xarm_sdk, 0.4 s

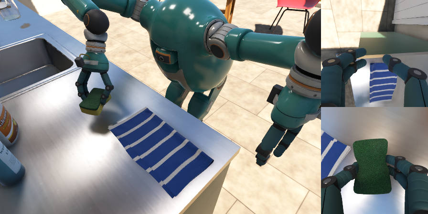R 546 79 66, 44 25 -86, 49 -87 0, 42, tips 0 -33 146, 12 26 147, -12 27 147. L 419 578 148, 16 0 -99, 99 -4 16, 30, tips 0 24 146, 12 -23 147, -12 -23 146. Camera 719 614 497, -47 -55 -69, -73 68 -4
right.set_servo_cartesian([545.6, 78.8, 66.4, -179.7, -30.4, 29.1])
right.set_gripper_position(284)
right.move_thumb(0.0, -32.8, 145.8)
right.move_index(11.5, 26.1, 147.2)
right.move_middle(-11.5, 26.7, 147.3)
left.set_servo_cartesian([419.0, 577.6, 148.0, 170.6, -0.6, 87.9])
left.set_gripper_position(201)
left.move_thumb(0.0, 24.0, 145.5)
left.move_index(11.5, -23.1, 146.6)
left.move_middle(-11.5, -22.7, 146.4)

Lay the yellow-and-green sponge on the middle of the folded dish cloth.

right.set_servo_cartesian([528.7, 152.4, 93.8, -179.6, -30.4, 28.7])
right.set_gripper_position(197)
right.move_thumb(0.0, -28.3, 145.1)
right.move_index(11.5, 22.8, 146.6)
right.move_middle(-11.5, 23.2, 145.9)
left.set_servo_cartesian([419.0, 578.0, 147.5, 170.6, -0.5, 87.9])
left.set_gripper_position(203)
left.move_thumb(0.0, 24.6, 145.6)
left.move_index(11.5, -23.0, 146.7)
left.move_middle(-11.5, -23.2, 146.5)
